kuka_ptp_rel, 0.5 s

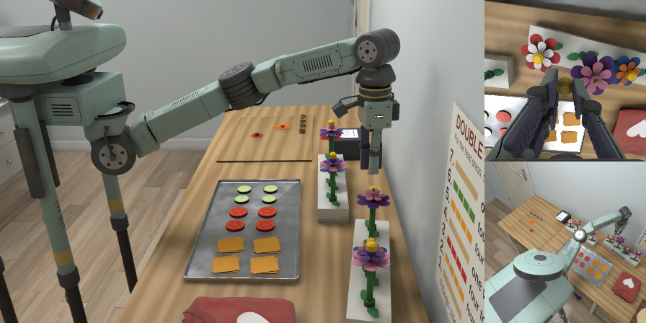R joints -23 112 87 49 75 107 137, 862 -42 1037, 0 0 -100, 23 -97 0, 16. Torso joints 615. Base. Camera 867 -1030 1479, -26 88 -40, 96 25 -7

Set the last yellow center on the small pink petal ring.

PTP_REL {A1 2.64, A2 -0.16, A3 0.50, A4 -1.57, A5 0.32, A6 -0.02, A7 -0.91}
GRIP(8.8)
